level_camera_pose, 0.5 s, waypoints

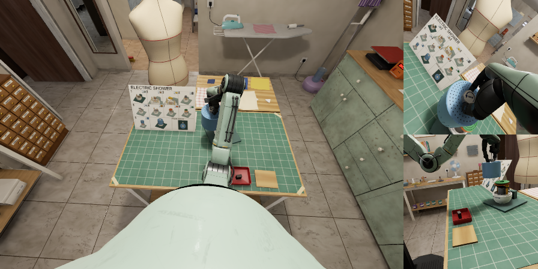R 57 595 592, 0 100 -1, -32 1 95, 20, tips 20 29 148, 20 83 150, 8 54 76, -13 51 68. Camera 1750, 0 81 58, 100 0 0
R514649398500600499468501595020t500500500i500500500m500500500r500500500

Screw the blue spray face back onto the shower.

R529647404500600499437500578005t502526493i504474492r500499500
